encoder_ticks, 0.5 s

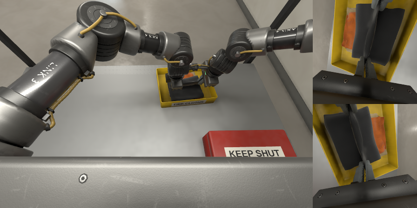R joints 93 32 -123 100 -45 -15 57, 573 -227 89, 30 12 -95, 95 11 31, 6. L joints 89 -15 -117 70 -60 -10 92, 557 -91 89, 31 -6 -95, -95 -10 -30, 6. Torso joints 796. Base. Head 0 61. Camera 116 0 673, 48 0 -87, 0 -100 0
3110,2418,649,3189,1535,1874,2696,6,3056,1873,718,2842,1362,1930,3100,6,796,0,0,2048,2049,2742

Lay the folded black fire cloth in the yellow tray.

3091,2432,642,3226,1541,1843,2706,7,3021,1878,743,2871,1337,1885,3117,6,794,0,0,2048,2048,2742
